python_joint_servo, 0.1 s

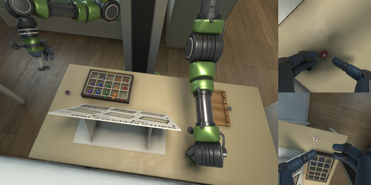R joints 46 -17 134 35 -95 126, 322 -379 173, 0 0 -100, -95 -30 0, 37, tips 0 -28 130, 12 26 130, -12 26 131. L joints 5 30 49 -28 -108 -50, 574 311 19, -2 -3 -100, -74 68 0, 34, tips 0 26 129, 12 -25 131, -12 -25 131. Torso joints 686. Base. Camera 716 54 730, -48 -3 -88, -11 99 3
right.servo_j([0.807, -0.301, 2.332, 0.618, -1.655, 2.203])
right.gripper.move(0.037)
right.move_thumb(0.000, -0.028, 0.130)
right.move_index(0.012, 0.026, 0.130)
right.move_middle(-0.012, 0.026, 0.131)
left.servo_j([0.089, 0.531, 0.853, -0.495, -1.877, -0.875])
left.gripper.move(0.034)
left.move_thumb(0.000, 0.026, 0.129)
left.move_index(0.012, -0.025, 0.131)
left.move_middle(-0.012, -0.025, 0.131)
torso.move(0.686)
base.move(0.000, 0.000, 0.000)

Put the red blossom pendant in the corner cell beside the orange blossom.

right.move_thumb(0.000, -0.027, 0.130)
right.move_index(0.012, 0.026, 0.131)
left.servo_j([0.089, 0.559, 0.771, -0.487, -1.842, -0.846])
left.gripper.move(0.024)
left.move_thumb(0.000, 0.022, 0.129)
left.move_index(0.012, -0.021, 0.131)
left.move_middle(-0.012, -0.020, 0.131)
